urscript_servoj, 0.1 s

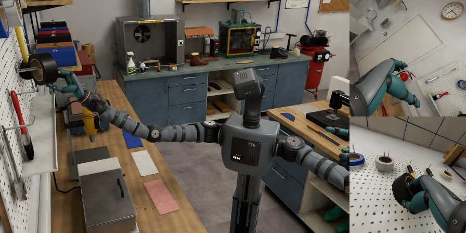R joints 95 45 19 35 -63 16 73, 495 -670 740, 85 -48 24, -37 -20 91, 14, tips 14 30 124, 21 60 125, 4 58 124, -13 66 121, -28 66 109. L joints 75 58 6 90 -88 82 -93, 425 299 681, 34 -94 7, -94 -33 6, 96, tips 15 12 123, 21 -106 124, 4 -106 125, -13 -107 122, -28 -104 102. Torso joints 847. Camera 1285 204 1103, -82 -38 -43, -42 91 0
servoj([1.6659, 0.7863, 0.3387, 0.6030, -1.0928, 0.2721, 1.2823]) # right
rq_move(218) # right
set_thumb([0.014, 0.030, 0.124]) # right
set_index([0.021, 0.060, 0.125]) # right
set_middle([0.004, 0.058, 0.124]) # right
set_ring([-0.013, 0.066, 0.121]) # right
set_little([-0.028, 0.066, 0.109]) # right
servoj([1.3170, 1.0165, 0.0985, 1.5694, -1.5275, 1.4344, -1.6200]) # left
rq_move(0) # left
set_thumb([0.015, 0.012, 0.123]) # left
set_index([0.021, -0.106, 0.124]) # left
set_middle([0.004, -0.106, 0.125]) # left
set_ring([-0.013, -0.107, 0.122]) # left
set_little([-0.028, -0.104, 0.102]) # left
set_torso([0.847])

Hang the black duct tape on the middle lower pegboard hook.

servoj([1.6613, 0.8111, 0.2239, 0.6288, -1.1607, 0.1994, 1.3009]) # right
rq_move(255) # right
set_thumb([0.017, 0.060, 0.111]) # right
set_index([0.020, 0.046, 0.119]) # right
set_middle([0.004, 0.051, 0.121]) # right
set_ring([-0.013, 0.063, 0.120]) # right
set_little([-0.027, 0.065, 0.109]) # right
servoj([1.3160, 1.0166, 0.0993, 1.5699, -1.5271, 1.4344, -1.6201]) # left
